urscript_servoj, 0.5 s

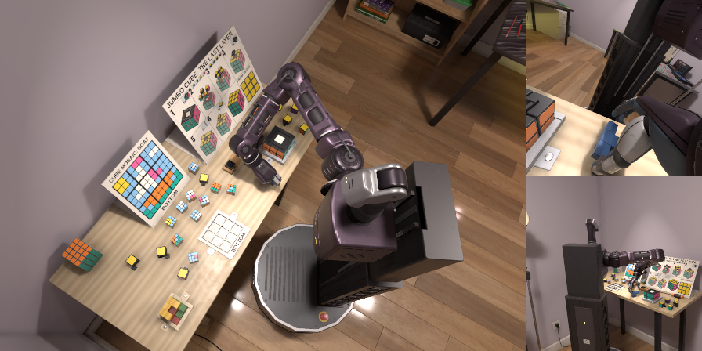R joints 98 67 -130 121 114 -75 -96, 250 -252 50, -15 -19 -97, -78 63 -1, 70, tips 12 -2 105, 20 81 105, 5 81 105, -8 34 55, -18 33 50. Torso joints 622. Base. Camera 338 287 1239, -5 -41 -91, -100 -5 8
servoj([1.7186, 1.1727, -2.2738, 2.1032, 1.9962, -1.3111, -1.6698])
rq_move(33)
set_thumb([0.012, -0.002, 0.105])
set_index([0.020, 0.081, 0.105])
set_middle([0.005, 0.081, 0.105])
set_ring([-0.008, 0.034, 0.055])
set_little([-0.018, 0.033, 0.050])
set_torso([0.622])
set_base([0.000, 0.000, 0.0000])

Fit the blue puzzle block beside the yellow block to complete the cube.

servoj([1.6728, 1.1516, -2.2762, 2.0732, 1.9808, -1.2770, -1.6894])
rq_move(132)
set_thumb([0.014, 0.022, 0.104])
set_index([0.019, 0.063, 0.105])
set_middle([0.006, 0.064, 0.104])
set_ring([-0.008, 0.034, 0.053])
set_little([-0.018, 0.033, 0.048])
